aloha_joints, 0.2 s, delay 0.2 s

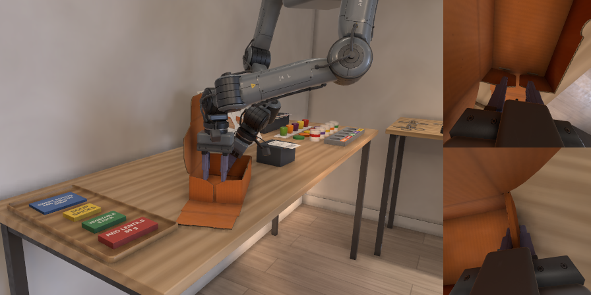R joints 11 14 -89 74 41 -68 75, 293 -60 29, 43 -22 -87, -43 -90 1, 15. L joints 7 15 -26 79 -53 -71 -38, 383 154 81, 2 1 -100, -91 42 -1, 40. Torso joints 730. Base. Camera 612 1085 402, -25 -94 -24, -97 25 2
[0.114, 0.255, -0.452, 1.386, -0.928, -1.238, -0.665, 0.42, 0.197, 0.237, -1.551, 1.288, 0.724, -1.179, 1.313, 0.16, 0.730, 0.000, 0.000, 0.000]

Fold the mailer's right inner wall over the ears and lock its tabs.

[0.119, 0.253, -0.462, 1.356, -0.916, -1.215, -0.676, 0.44, 0.205, 0.212, -1.564, 1.225, 0.691, -1.182, 1.352, 0.10, 0.727, 0.000, 0.000, 0.000]
